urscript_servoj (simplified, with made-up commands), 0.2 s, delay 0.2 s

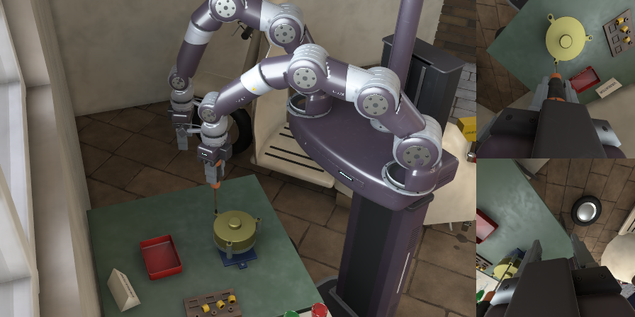R joints 41 30 26 101 0 23 0, 341 -431 202, 0 0 -100, -66 -75 0, 60. L joints -50 44 20 66 0 49 166, 381 -194 244, 0 0 -100, 90 45 0, 30. Torso joints 841. Base. Camera 979 790 1246, -44 -64 -63, -83 56 0
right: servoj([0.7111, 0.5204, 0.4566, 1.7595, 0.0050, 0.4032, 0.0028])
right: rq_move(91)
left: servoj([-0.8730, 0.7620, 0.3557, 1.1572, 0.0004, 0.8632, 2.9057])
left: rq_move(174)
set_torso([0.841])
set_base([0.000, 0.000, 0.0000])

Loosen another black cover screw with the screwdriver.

right: servoj([0.7113, 0.5192, 0.4568, 1.7606, 0.0051, 0.4029, 0.0026])
left: servoj([-0.8748, 0.7477, 0.3525, 1.1629, 0.0018, 0.8759, 2.7753])
left: rq_move(200)
set_base([0.000, 0.000, 0.0001])
